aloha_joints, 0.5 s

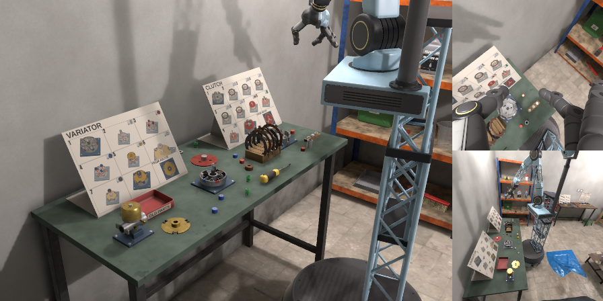R joints 46 11 -6 137 18 2 81, 405 -434 430, 30 -39 -87, -85 -52 -7, 59, tips 0 -50 176, 30 122 159, 0 33 178, -30 121 160. Torso joints 738. Camera -128 1570 832, 38 -82 -42, -91 -42 0
[0.807, 0.194, -0.096, 2.393, 0.308, 0.042, 1.413, 0.39, 0.000, -0.050, 0.176, 0.030, 0.122, 0.159, 0.000, 0.033, 0.178, -0.030, 0.121, 0.160, 0.738]

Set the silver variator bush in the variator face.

[0.937, 0.397, 0.109, 2.512, 0.247, -0.354, 1.861, 0.25, 0.000, -0.034, 0.174, 0.030, 0.122, 0.158, 0.000, 0.019, 0.175, -0.030, 0.122, 0.159, 0.739]
